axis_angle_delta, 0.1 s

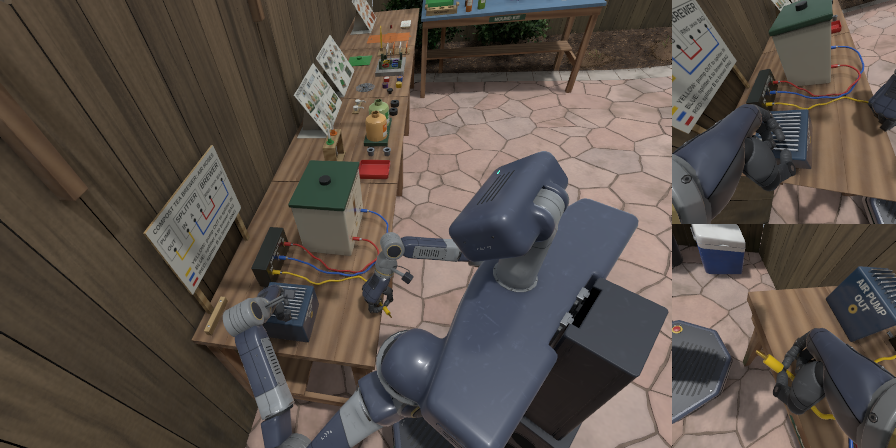R 374 -25 832, -19 -12 -97, 24 96 -17, 0, tips 18 35 107, 19 54 108, 7 45 63, -10 43 56, -22 42 51. L 492 235 1023, -14 -26 -96, -88 48 0, 6, tips 18 -32 107, 18 -62 108, 6 -43 74, -4 -39 67, -29 -38 57. Base. Camera -56 417 1868, 57 -42 -71, -69 -71 -14

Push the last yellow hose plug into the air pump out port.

right position: 0.2 1.4 0.5; rotation: 0.01 0.28 -0.96 9.4; gripper: 0.0; thumb: 0.0 1.2 -0.6; index: 0.2 -1.0 -0.6; middle: 0.0 0.0 0.1; ring: -0.1 0.0 0.0; little: 0.1 -0.1 0.0
left position: 0.0 0.0 0.0; gripper: 0.6; thumb: 0.0 0.0 0.0; index: 0.0 0.0 0.0; middle: -0.1 0.0 -0.1; ring: 0.3 0.0 0.0; little: -0.1 -0.1 0.2
base: 0.0 0.0 0.0
